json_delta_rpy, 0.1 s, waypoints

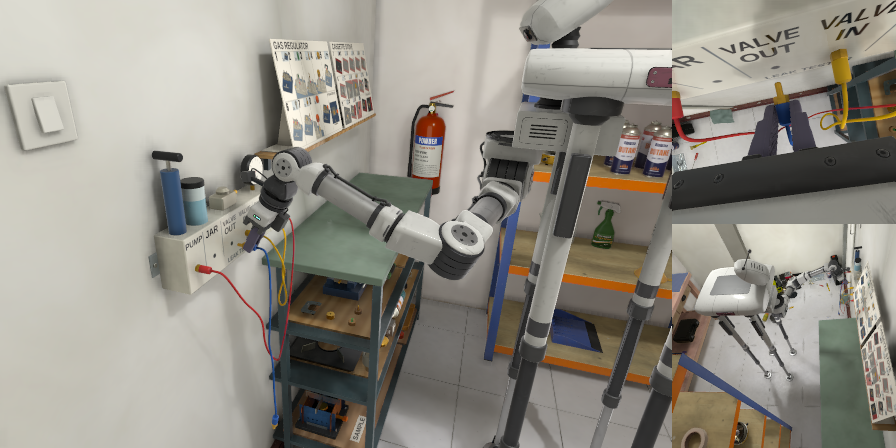R 747 386 975, 48 4 -88, 8 -100 0, 15. Base. Camera 212 1122 1392, 37 -85 -38, -91 -41 1

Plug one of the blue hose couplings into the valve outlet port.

{"arm": {"position": {"x": 9.1, "y": 0.7, "z": 0.2}, "rotation": {"roll": -0.1, "pitch": -0.4, "yaw": 0.6}, "grip": 0.00}, "base": {"forward": 0.2, "left": 0.4, "turn_left": 0.0}}
